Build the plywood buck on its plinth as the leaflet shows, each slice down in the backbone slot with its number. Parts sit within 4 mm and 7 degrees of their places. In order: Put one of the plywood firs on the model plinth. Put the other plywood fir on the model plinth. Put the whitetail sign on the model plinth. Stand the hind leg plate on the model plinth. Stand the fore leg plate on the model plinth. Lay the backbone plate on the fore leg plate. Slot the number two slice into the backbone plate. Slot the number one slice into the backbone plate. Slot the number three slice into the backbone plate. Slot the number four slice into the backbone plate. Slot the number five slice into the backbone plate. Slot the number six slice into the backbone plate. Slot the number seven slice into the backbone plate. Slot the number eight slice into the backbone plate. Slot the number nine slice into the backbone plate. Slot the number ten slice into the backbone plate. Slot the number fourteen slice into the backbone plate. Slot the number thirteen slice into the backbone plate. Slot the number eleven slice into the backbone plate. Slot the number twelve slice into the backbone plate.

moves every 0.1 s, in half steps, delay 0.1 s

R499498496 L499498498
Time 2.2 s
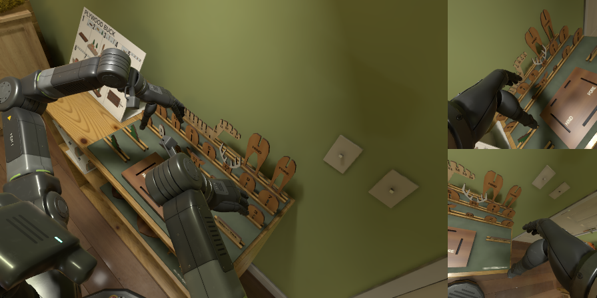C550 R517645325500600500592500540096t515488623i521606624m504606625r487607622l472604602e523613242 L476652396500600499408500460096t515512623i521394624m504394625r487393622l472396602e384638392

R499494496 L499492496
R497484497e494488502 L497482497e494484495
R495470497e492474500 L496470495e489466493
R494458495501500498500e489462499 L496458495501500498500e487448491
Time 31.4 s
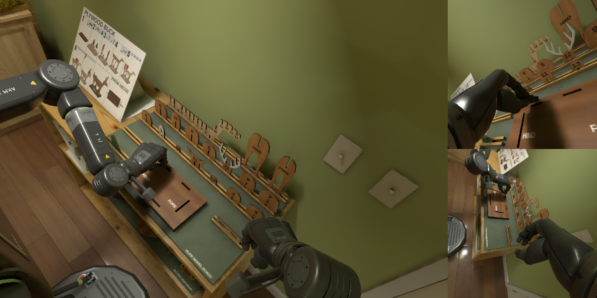C550 R535638297499600500481500598014t515532625i524561626m506561625r490540566l479539559e514604204 L477687385525586544455550426002t515464625i523448626m506445625r490458558l478459553e406629401

L496502501494504495500
L495502504494504495500
L497502503495504497500
L497504503
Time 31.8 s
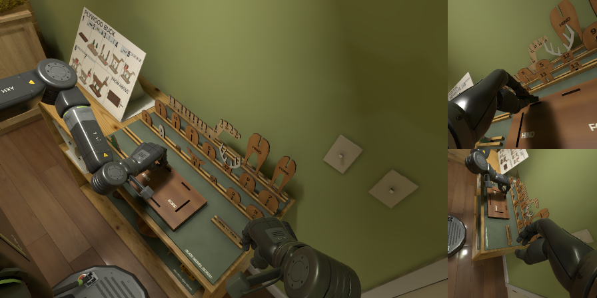C550 R535638297499600500481500598014t515532625i524561626m506561625r490540566l479539559e514604204 L477688385528587541454549426002t515464625i523448626m506445625r490458558l478459553e404629402

L498506501
L496506499496500501500
L495504497493500504500
L499498502487498512500
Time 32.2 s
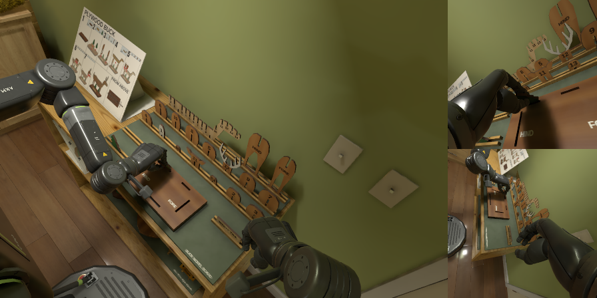C550 R535638297499600500481500598014t515532625i524561626m506561625r490540566l479539559e514604204 L477689385528588539454548425002t515464625i523448626m506445625r490458558l478459553e402629403

L505494509481498518500e496476507
L508492512481500518500
L507494508482500516500
L507496508484500515500
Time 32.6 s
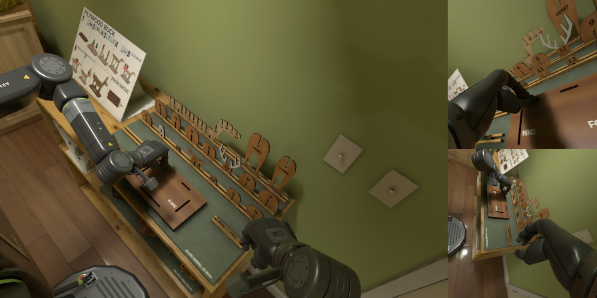C550 R535638297499600500481500598014t515532625i524561626m506561625r490540566l479539559e514604204 L477689386518594528450533420002t515464625i523448626m506445625r490458558l478459553e401626404

L507496508484500515500
L505496509485500513500
L505496509485500513500
L507496508485500513500
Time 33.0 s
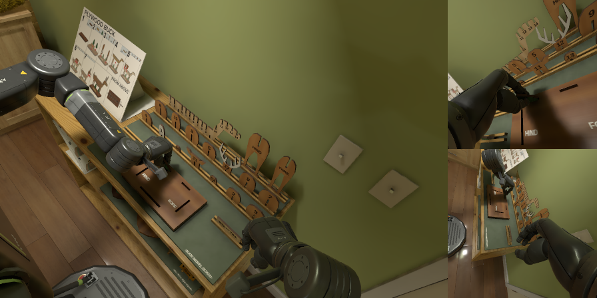C550 R535638297499600500481500598014t515532625i524561626m506561625r490540566l479539559e514604204 L479689387507598517447518417002t515464625i523448626m506445625r490458558l478459553e401623404

L507498508486500515500e510488497
L509500508484500517500e511486497
L511500507482500516500e510490497
L504500505485500505500e500500500
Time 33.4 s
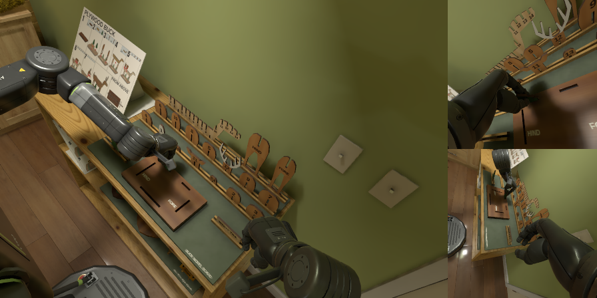C550 R535637297499600500481500598014t515532625i524561626m506561625r490540566l479539559e514604204 L480689388496600506446503416002t515464625i523448626m506445625r490458558l478459553e402621404

L497500503490500495500
L494500502494500494500
hold
hold
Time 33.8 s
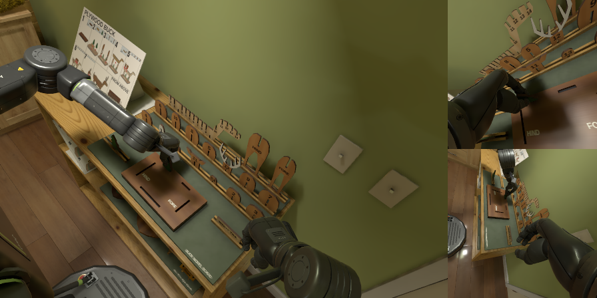C550 R535638297499600500481500598014t515532625i524561626m506561625r490540566l479539559e514604204 L481689389495600497446495416002t515464625i523448626m506445625r490458558l478459553e400621405

hold
L494500502498498494500
L491502505495498491500
L490504507492498488500
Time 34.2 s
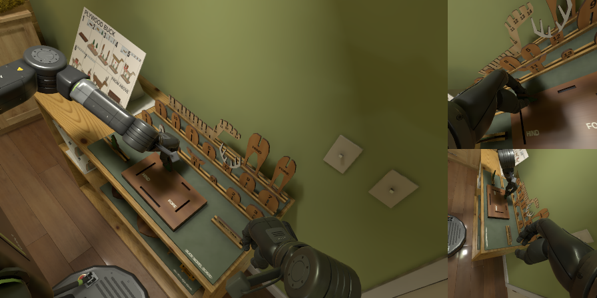C550 R535638297499600500481500598014t515532625i524561626m506561625r490540566l479539559e514604204 L481690389497600497446495416002t515464625i523448626m506445625r490458558l478459553e399622405

L492504507490500488500
L493508504
L496514501500500500500
hold
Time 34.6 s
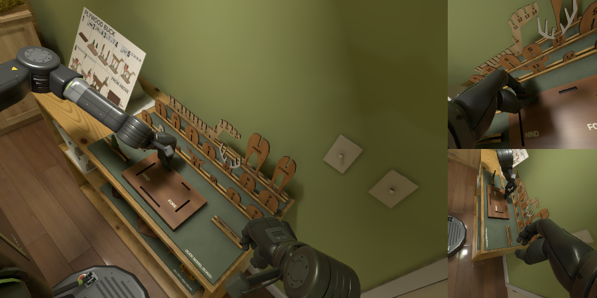C550 R535637297499600500481500598014t515532625i524561626m506561625r490540566l479539559e514604204 L480691390504600491446495416002t515464625i523448626m506445625r490458558l478459553e394624407

hold
hold
L496500501
hold
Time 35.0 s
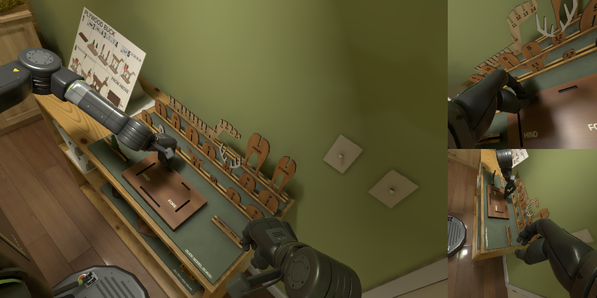C550 R535638296499600500481500598014t515532625i524561626m506561625r490540566l479539559e514604204 L480692390503600492446495416002t515464625i523448626m506445625r490458558l478459553e395624407

hold
Lt500495499m500502500
Lt499500500i500499500m500501500
Lt500501500m500499500
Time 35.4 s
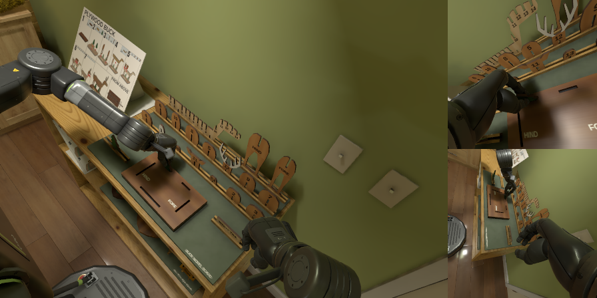C550 R535638297499600500481500598014t515532625i524561626m506561625r490540566l479539559e514604204 L480692390503600492446495416003t515464625i523448626m506445626r490458558l478459553e395624407

Lt501501500i500497501m500498500
Lt501501500i500496501m500497500
Lt501502500i500495501m500496500
Lt500504499i500490500m500495500r500501502l500501502
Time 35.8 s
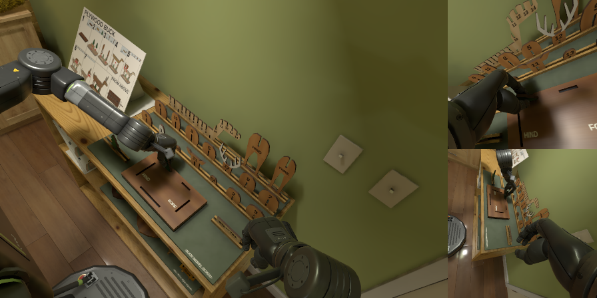C550 R535638297499600500481500598014t515532625i524561626m506561625r490540566l479539559e514604204 L480693390503600492447495416007t515467625i523447626m506442626r490458558l478459553e395625407

Li501489501m500497500r500502504l500501504
Lt500501500i501493499r501503504l500500503
Lt500498500i501498499r500502503l500500503
Lt500498500r500500502
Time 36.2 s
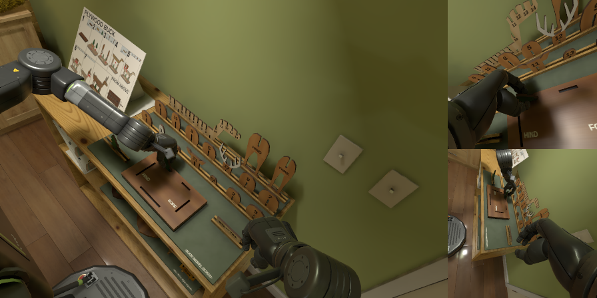C550 R535638297499600500481500598014t515532625i524561626m506561625r490540566l479539559e514604204 L480693390503600492447495416016t515470625i523438626m506439626r490461562l478459556e395625407

Lr500500502
Lr500500502l501500501
Lr500500502
hold
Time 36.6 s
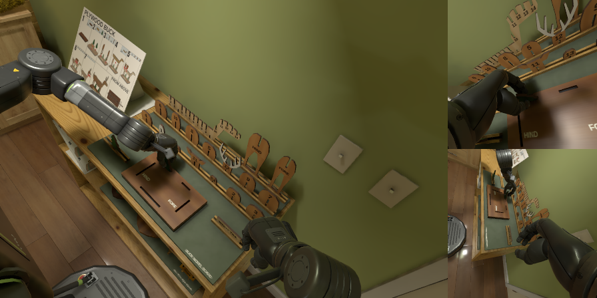C550 R535638297499600500481500598014t515532625i524561626m506561625r490540566l479539559e514604204 L480693390503600492447495416015t515468625i524438626m506439626r490461564l478460558e395625407

Lr500499501l500501501
Lr500499501
L498488501
L498468501
L496444501e499468504
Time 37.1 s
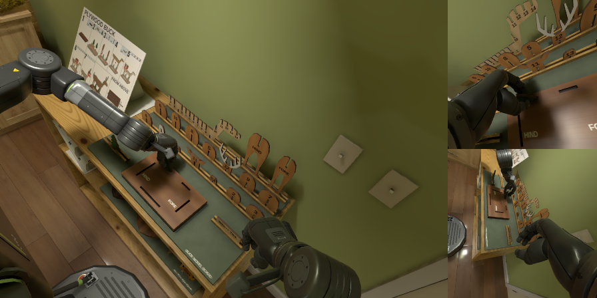C550 R535638297499600500481500598014t515532625i524561626m506561625r490540566l479539559e514604204 L480692390503600492446495416015t515468625i524438626m506439626r490460566l478461559e395624407

L494428500l501500501e492454509
L473432508502504499500
L438454523502508501500
L410474536502510501500
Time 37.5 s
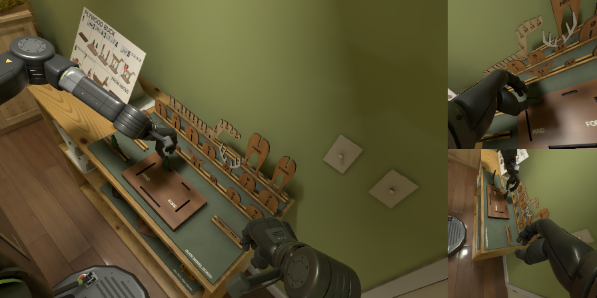C550 R535638297499600500481500598014t515532625i524561626m506561625r490540566l479539559e514604204 L478679391503600493446496416015t515468625i524438626m506439626r490460566l479461560e392617408

L401484539504510501500
L401490539504510501500e392484510
L403494538505510503500
L404500535503512503500
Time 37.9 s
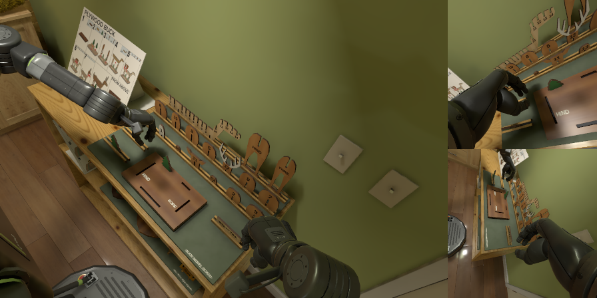C550 R535637297499600500481500598014t515532625i524561626m506561625r490540566l479539559e514605204 L459675399502600496440498420015t515468625i524438626m506439626r490460566l479461560e370613412

L409504536502512501500
L414512534502510501500
L427518528502508501500e418500477
L446524521502506501500
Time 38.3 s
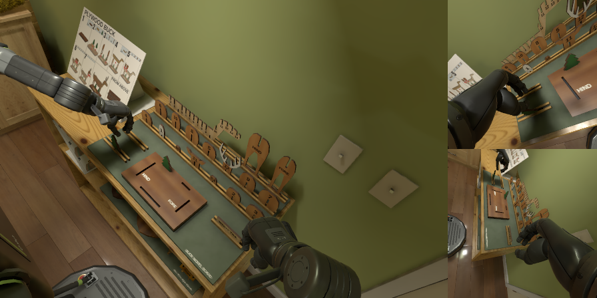C550 R535637297499600500481500598014t515532625i524561626m506561625r490540566l479539559e514605204 L439676406500600498433499425015t515468625i524438626m506439626r490460566l479461560e346614409

L467528514502504501500
L483524507502504501500
L495510504
hold
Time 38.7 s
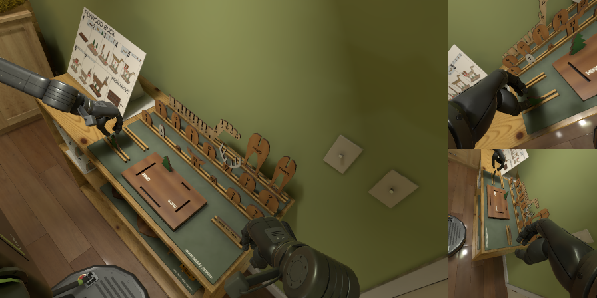C550 R535637297499600500481500598014t515532625i524561626m506561625r490540566l479539559e514604204 L431682410500600500431500428015t515468625i524438626m506439626r490460566l479461560e338615406

hold
hold
L500516500
L500532500498498499500
L500542500
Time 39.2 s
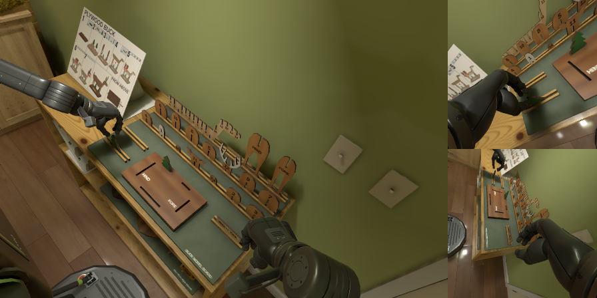C550 R535637297499600500481500598014t515532625i524561626m506561625r490540566l479539559e514604204 L431683410500600501430500428015t515468625i524438626m506439626r490460566l479461560e338615406

L500542500
L500538500
L498528501
L498516499
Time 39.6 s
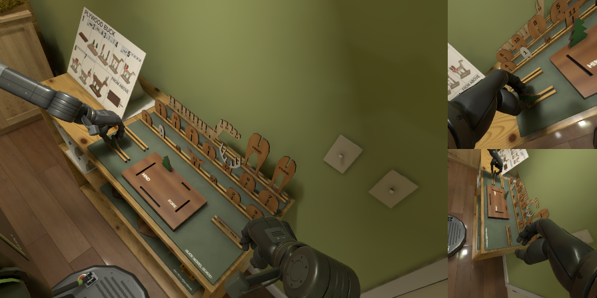C550 R535637297499600500481500598014t515532625i524561626m506561625r490540566l479539559e514604204 L431692410500600499431500428015t515468625i524438626m506439626r490460566l479461560e340619406

hold
L500498500
Lt500497500i500504500m500503500
Lt500495500i500507500m500506500
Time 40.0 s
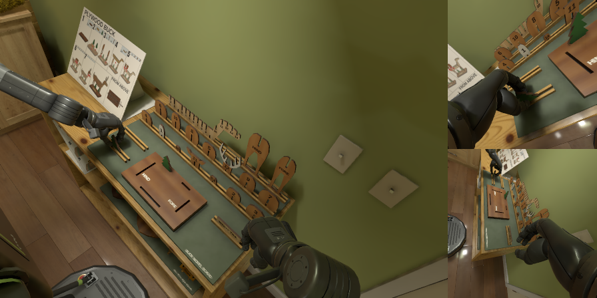C550 R535637297499600500481500598014t515532625i524561626m506561625r490540566l479539559e514604204 L431694410500600499431500428015t515468625i524438626m506439626r490460566l479461560e340619406

Lt500495500
Lt500495500i500507500m500506500
Lt500495500i500506500m500506500
Lt500496498i499504498m500502498l500500499
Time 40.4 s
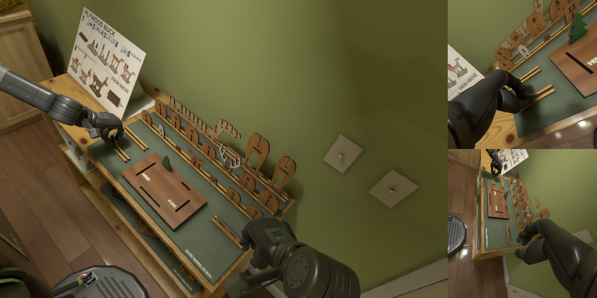C550 R535637297499600500481500598014t515532625i524561626m506561625r490540566l479539559e514604204 L431694410500600499431500428004t515464625i524445627m507444626r490460566l479461560e340619406

Lt501492496i499504497m499502497r500500497l500500497
hold
Lt501490498i499505499m500504499r500500497l500500497
Lt501491498r500500497l500500498
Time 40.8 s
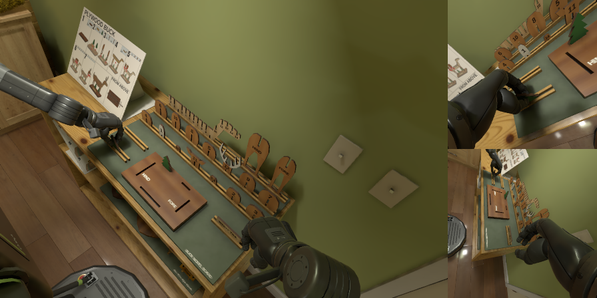C550 R535637297499600500481500598014t515532625i524561626m506561625r490540566l479539559e514604204 L431694410500600499431500428002t515463624i524446625m506445625r490460564l479460557e340619406

hold
Li498507497r500500497l501499498
hold
L498496501r500499498l500499498
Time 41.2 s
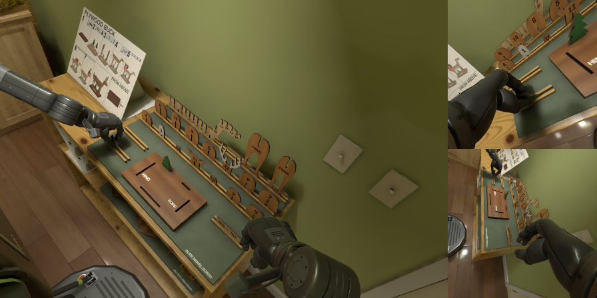C550 R535637297499600500481500598014t515532625i524561626m506561625r490540566l479539559e514604204 L431694410500600500431500428002t515463625i524446626m507446626r490460560l479460554e340619406

L500480500
L502460499
L514448490i499505498r500499498l500500499e512476505
L529446479e531476512
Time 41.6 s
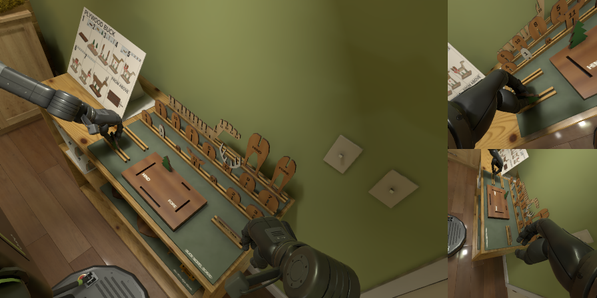C550 R535637297499600500481500598014t515532625i524561626m506561625r490540566l479539559e514604204 L432689409500600500431500427002t515463625i524447626m507446626r490459559l479459553e339618406

L552450465e556484519
L570458454
L580464448
L584472445502500499500
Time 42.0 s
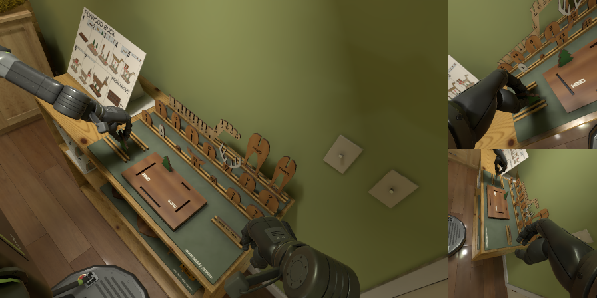C550 R535637297500600500481500598014t515532625i524561626m506561625r490540566l479539559e514604204 L444679401500600500431500428002t515463625i524446626m507445626r490458557l478459552e350614410

L584476441509500495500
L582482440518498490500e619502499
L582486440523498487500e622506490
L584490439525500486500e625512479
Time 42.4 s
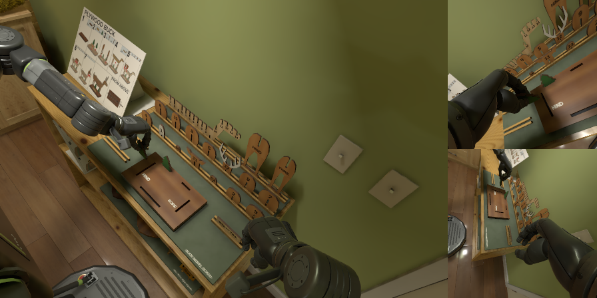C550 R535637297499600500481500598014t515532625i524561626m506561625r490540566l479539559e514604204 L462675389505600509432509427002t515463625i524446626m507445626r490458557l478459552e374615412

L581498438523498487500e624522467
L581504438523498487500e621520457
L578514441523500487500e613526447
L572520447523500487500e600528443
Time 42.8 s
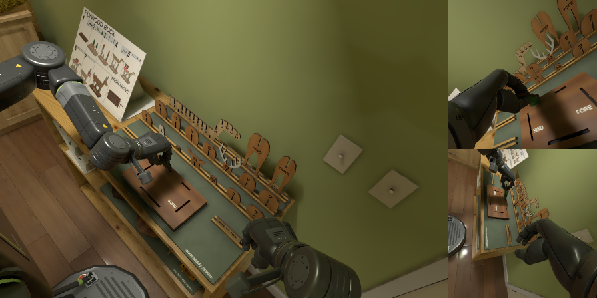C550 R535638297499600500481500598014t515532625i524561626m506561625r490540566l479539559e514604204 L481675377514596526434528430002t515463625i524446626m507445626r490458557l478459552e401618405

L557528455519498488500t502491498m499505498r499499500e581532444
L544532466515498489500e562532450
L528536477512500492500
L516534485511500495500
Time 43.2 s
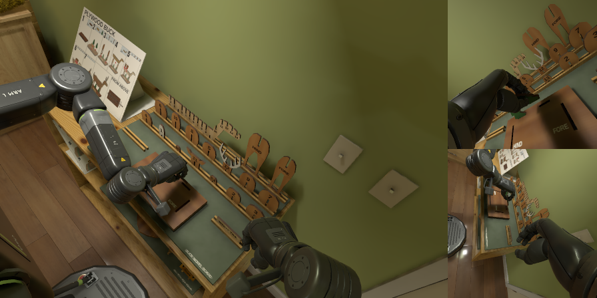C550 R535638297499600500481500598014t515532625i524561626m506561625r490540566l479539559e514604204 L493681368520590538438542434002t515463625i524446626m506446626r490458557l478459552e418625394

L505526494507500496500
L499518498505500496500
hold
hold
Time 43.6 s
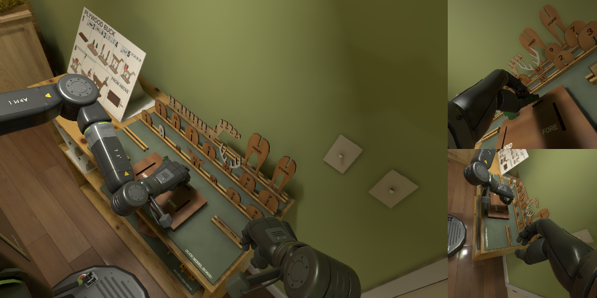C550 R535638297499600500481500598014t515532625i524561626m506561625r490540566l479539559e514604204 L495687367523587543439547436002t515463625i524446626m506446626r490458557l478459552e422629390

hold
hold
L498500501496498501500
L499504502494496502500
L497506503496496501500
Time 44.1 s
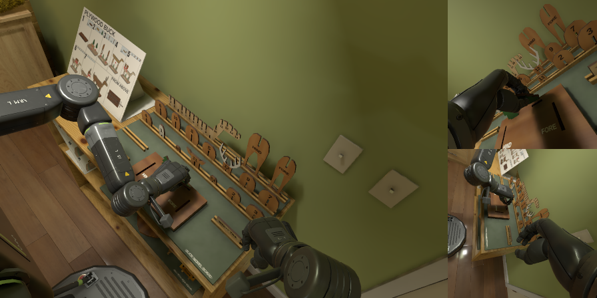C550 R535638297499600500481500598014t515532625i524561626m506561625r490540566l479539559e514604204 L495687367522588542439546435002t515463625i524446626m506446626r490458557l478459552e422630390

L497508503498498501500
L496506499496500501500
L495504497495500504500
L499498502489498512500
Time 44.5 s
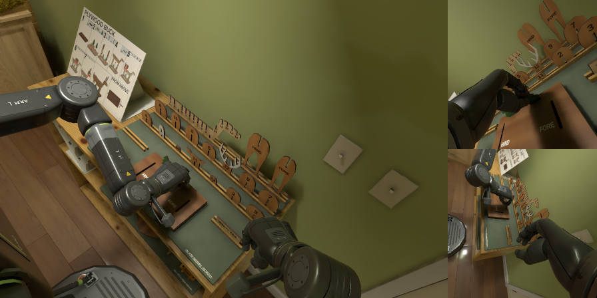C550 R535638297499600500481500598014t515532625i524561626m506561625r490540566l479539559e514604204 L494689367520590540439543433002t515463625i524446626m506446626r490458557l478459552e421631390

L505494509481498518500e498482507
L508492512479500519500
L507494510482500516500
L507494508486500515500
